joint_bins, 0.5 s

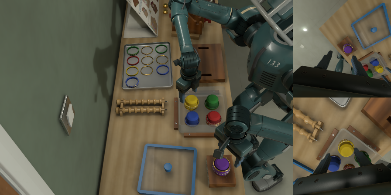R joints 116 31 -111 112 -72 75 -38, 396 -92 87, 0 1 -100, -92 -39 -1, 72. L joints 133 52 -112 90 -65 103 -130, 450 309 247, -1 0 -100, 25 -97 0, 60. Torso joints 254. Base. Camera 816 716 1209, -17 -60 -78, -92 37 -8

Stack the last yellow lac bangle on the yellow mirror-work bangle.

122 177 119 103 117 144 58 167 128 128 128 128 128 128 128 140 128 128 128 128
